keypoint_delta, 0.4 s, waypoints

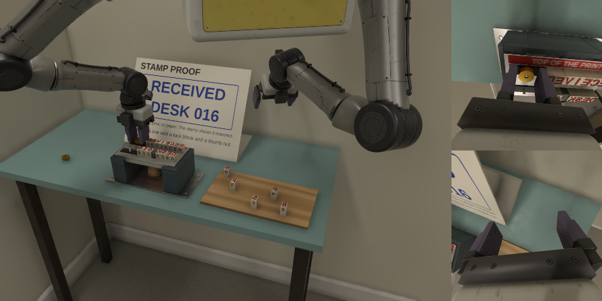R 140 461 1061, -11 82 56, 98 0 19, 94. L -265 551 999, 0 100 0, 91 0 -42, 32. Base. Camera 1422, 0 52 86, 100 0 0

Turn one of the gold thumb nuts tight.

R500500500 L500488500499500522499499481 B500500500
